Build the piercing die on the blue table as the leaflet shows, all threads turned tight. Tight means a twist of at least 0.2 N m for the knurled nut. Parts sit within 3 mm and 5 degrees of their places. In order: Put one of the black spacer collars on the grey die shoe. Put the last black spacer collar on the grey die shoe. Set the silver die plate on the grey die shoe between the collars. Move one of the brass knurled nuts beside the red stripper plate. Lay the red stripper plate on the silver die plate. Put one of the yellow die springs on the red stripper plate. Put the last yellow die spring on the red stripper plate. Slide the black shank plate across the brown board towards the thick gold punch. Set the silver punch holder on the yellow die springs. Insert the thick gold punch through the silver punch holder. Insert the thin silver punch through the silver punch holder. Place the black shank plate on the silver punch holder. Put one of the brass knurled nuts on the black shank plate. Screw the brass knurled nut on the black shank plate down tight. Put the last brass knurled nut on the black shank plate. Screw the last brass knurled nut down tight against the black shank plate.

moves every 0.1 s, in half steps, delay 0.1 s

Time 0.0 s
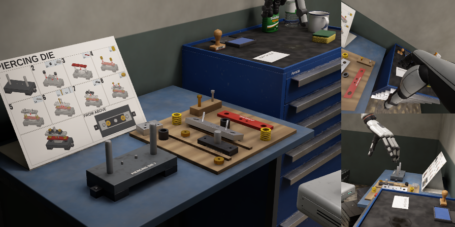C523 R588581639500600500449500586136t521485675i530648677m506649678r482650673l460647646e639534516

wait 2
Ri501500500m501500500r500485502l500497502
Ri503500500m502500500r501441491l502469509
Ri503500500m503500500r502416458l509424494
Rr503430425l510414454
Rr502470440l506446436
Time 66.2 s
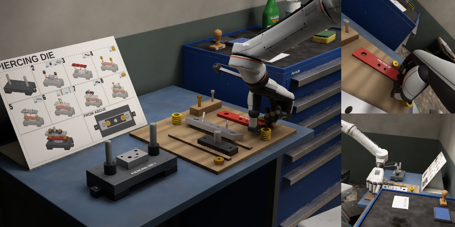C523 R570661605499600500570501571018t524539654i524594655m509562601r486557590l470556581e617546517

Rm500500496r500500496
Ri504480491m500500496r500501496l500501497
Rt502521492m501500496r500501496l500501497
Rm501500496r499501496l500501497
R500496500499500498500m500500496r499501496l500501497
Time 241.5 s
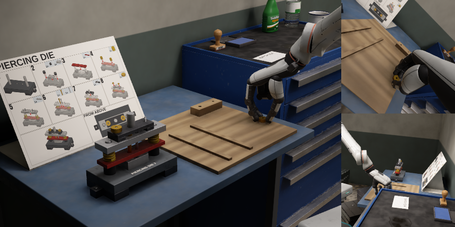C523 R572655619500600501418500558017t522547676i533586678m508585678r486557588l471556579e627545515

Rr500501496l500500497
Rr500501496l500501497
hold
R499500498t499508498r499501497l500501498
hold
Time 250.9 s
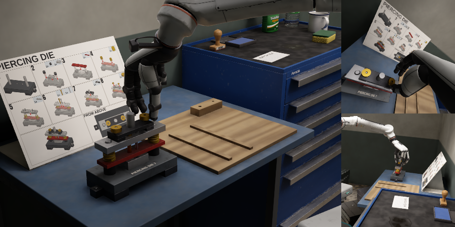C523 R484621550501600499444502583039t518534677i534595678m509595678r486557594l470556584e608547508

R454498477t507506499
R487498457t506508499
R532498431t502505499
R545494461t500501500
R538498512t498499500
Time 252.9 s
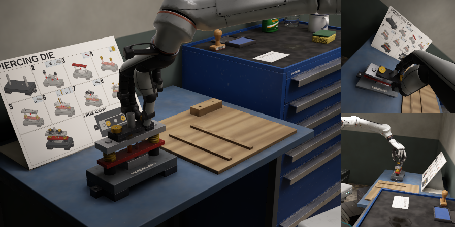C523 R482621537500600500443500582038t522539677i534595678m509601679r486557594l470556584e608547505

R548500531t499499500m499492498
R550498522m500491498
R542500521m500497499
R495500539i498491498m500501500
R449500554i499491498
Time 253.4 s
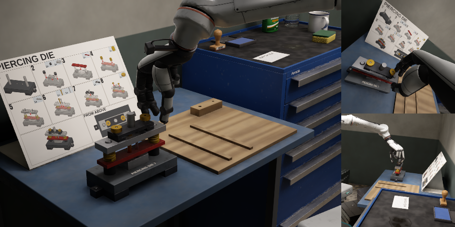C523 R492621545500600499444501583037t521538677i534598679m509593677r486557594l470556584e617545506

R445502520i500498500
R462500475
R460496467i500502500
R455498478t508505500i500501500
R488500459t506507499
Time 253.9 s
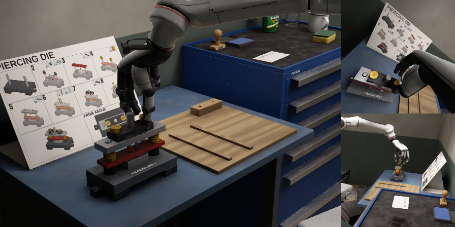C523 R478621545501600499444501583040t519533677i533594678m509595678r486557594l470556585e604548508

R530498432
R546494463t499501500
R538498512t498499500
R540502533
R548502531m499492498
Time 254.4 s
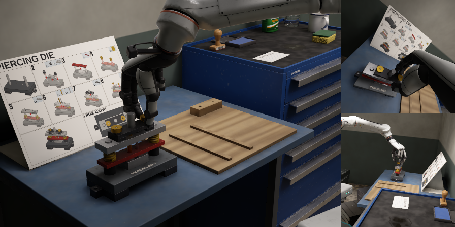C523 R484621539500600500443500582038t522538676i534595678m510601679r486557594l470556585e609546506

R550498522m499491498
R542500521m500496499
R498500539i498491498m500501500
R449500554i499491498
R443502521i500497500
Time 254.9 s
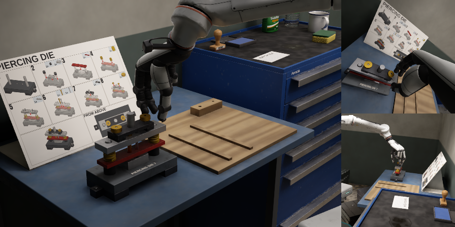C523 R489621548500600499444501583035t521538676i533595678m509594677r486557594l470556585e615545506

R460502476i500501500
R458498468
R455498478t507505500i500502500
R488500459t506507500
R531498434t502504500
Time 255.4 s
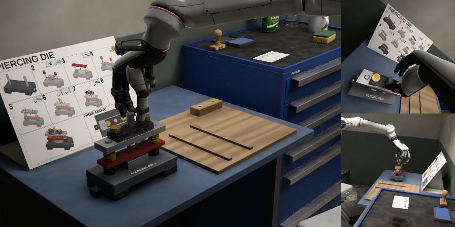C523 R476621544501600499444501583037t521537677i533595677m509595678r486557594l470556585e602549508

R545494461t499500500
R540496511
R540502533
R548502531m499492498
R550498521m499491498
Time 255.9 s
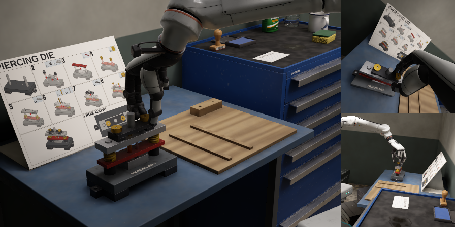C523 R486621541500600499443500582039t521538677i534597678m509599679r486557594l470556585e611546506

R542500521i499495500m500496499
R496500540i498490499m500501500
R449500554i499491499
R443502521i500497500m500502501
R462500475i500501500
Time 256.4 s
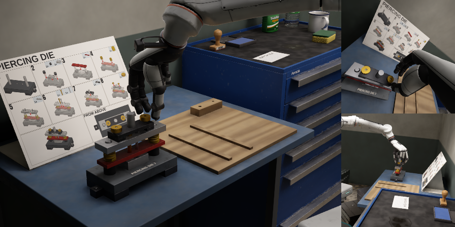C523 R486621549500600499444501583035t521538677i533594678m509594677r486557594l470556585e610546507

R460498467
R450500486t508505500i500502500
R466500500t506507499
hold
R502496499t501501500
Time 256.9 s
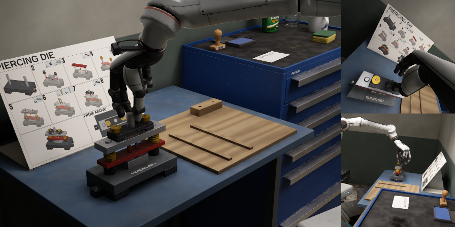C523 R475621545501600499444501583035t522538676i533595678m509595678r486557594l470556585e600549508

R502498499
Rt500499500
hold
R513498477t500499500
R536498439
R546496442
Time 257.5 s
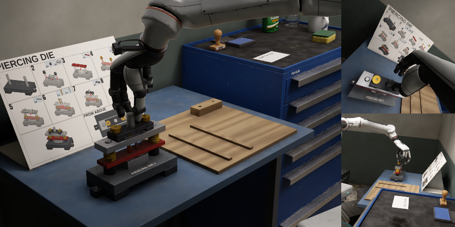C523 R476621543500600499444501583035t521538676i533595678m509595678r486557594l470556585e601549507

R540496490
R537500528
R545500535m499493498
R550500526m499492497
R550498519m500493497
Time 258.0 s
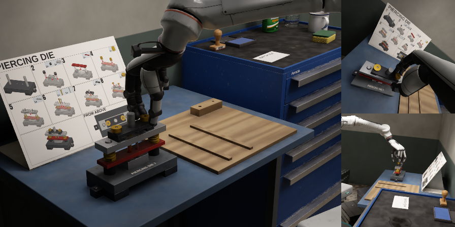C523 R486621541500600499443500582039t522538676i534597679m509599679r486557594l470556585e612546506

R522500529i499492499m500499500
R469500552i499490498m500501501
R441500542m500502501
R453502493i500500499
R464496465t501501500i500502500
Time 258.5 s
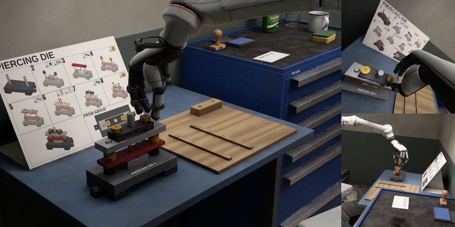C523 R485621550501600499444502583036t520537677i534593678m509594678r486557594l470556585e609547508

R453498475t507504500
R467500472t507507499
R512500442t504508499
R542494442t500502500
R542494489t499499500
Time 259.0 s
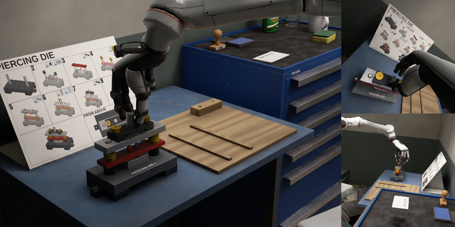C523 R477622542501600499444502583035t522538676i534595678m509595678r486557594l470556585e604548506

R538500525t498498500
R544502533
R550500526m499492498
R550498519m499493498
R523500531i498492499m500499499
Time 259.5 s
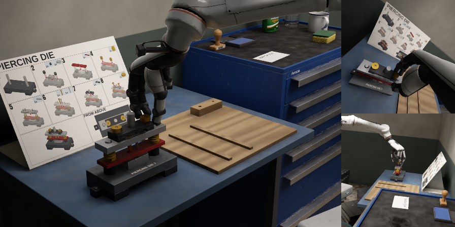C523 R488621542500600499443500582039t521538676i535602679m509596678r486557594l470556585e614545506

R468500551i498490499m500501500
R442500539
R454500495i501500500m500501501
R463496468i501501500
R453498475t507504500i500502500
